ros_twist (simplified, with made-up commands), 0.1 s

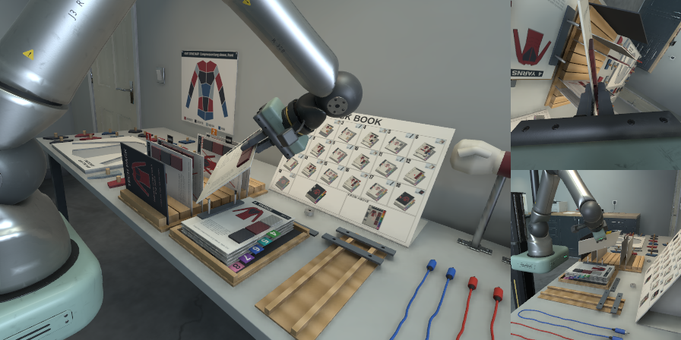R 448 -85 193, -10 79 -60, -51 47 71, 6. Camera 12 -493 349, 71 62 -33, 68 -73 8

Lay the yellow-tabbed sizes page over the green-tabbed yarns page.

twist: {linear: {x: -0.064, y: -0.138, z: -0.134}, angular: {x: 0.85, y: 0.60, z: -0.92}}
gripper: {position: 0.000}
